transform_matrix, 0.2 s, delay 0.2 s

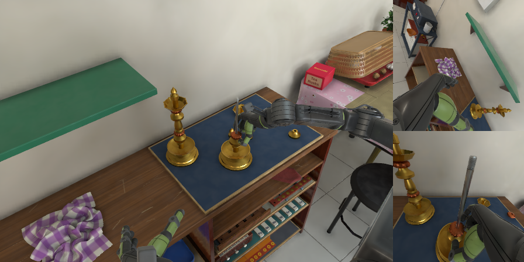R 565 -181 115, 28 38 -88, 79 -61 -1, 30, tips 16 16 107, 16 78 108, 7 44 74, -10 41 66, -22 40 59. L 407 302 332, 61 -76 -24, -64 -65 41, 96, tips 15 12 123, 21 -106 124, 4 -106 125, -13 -107 122, -28 -104 102. Base. Camera 110 454 841, 54 -52 -66, -73 -68 -6
right matrix: 0.539 0.794 0.281 0.565 0.696 -0.607 0.383 -0.181 0.475 -0.011 -0.880 0.115; gripper: 0.030; thumb: 0.016 0.016 0.107; index: 0.016 0.078 0.108; middle: 0.007 0.044 0.074; ring: -0.010 0.041 0.066; little: -0.022 0.040 0.059
left matrix: 0.465 -0.643 0.609 0.407 0.097 -0.646 -0.757 0.302 0.880 0.411 -0.237 0.332; gripper: 0.096; thumb: 0.015 0.012 0.123; index: 0.021 -0.106 0.124; middle: 0.004 -0.106 0.125; ring: -0.013 -0.107 0.122; little: -0.028 -0.104 0.102
base: 0.000 0.000 0.000

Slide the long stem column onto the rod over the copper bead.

right matrix: 0.541 0.791 0.284 0.543 0.692 -0.611 0.385 -0.214 0.478 -0.012 -0.878 0.127; gripper: 0.029; thumb: 0.016 0.018 0.107; index: 0.016 0.076 0.108; ring: -0.010 0.041 0.065
left matrix: 0.464 -0.644 0.609 0.407 0.097 -0.646 -0.757 0.302 0.881 0.410 -0.237 0.332
